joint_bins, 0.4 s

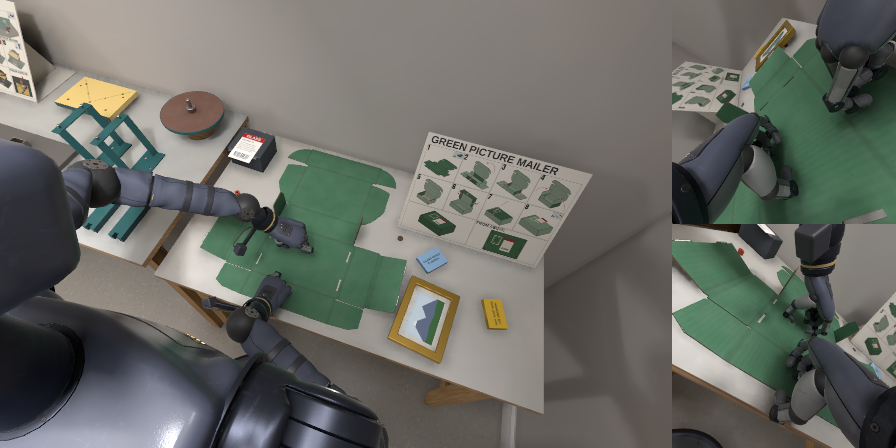R joints 2 16 -67 106 -32 -77 73, 327 4 -1, 11 0 -99, 99 -1 11, 23, tips 16 20 107, 17 72 107, 6 44 74, -10 40 66, -21 39 59. L joints 59 24 -103 76 95 -22 -52, 482 -3 -1, 15 -7 -99, -4 100 -8, 22, tips 16 -21 105, 17 -73 108, 6 -44 74, -10 -40 66, -21 -39 60. Torso joints 810. Base. Camera 81 -221 885, 51 13 -85, 32 -95 4

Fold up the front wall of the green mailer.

130 127 130 128 131 128 125 57 128 128 128 128 128 128 128 128 128 128 128 128 128 128 128 128 128 128 128 128 128 128 70 128 127 128 128 128 128 128 128 128 128 128 128 128 128 128 128 128 128 128
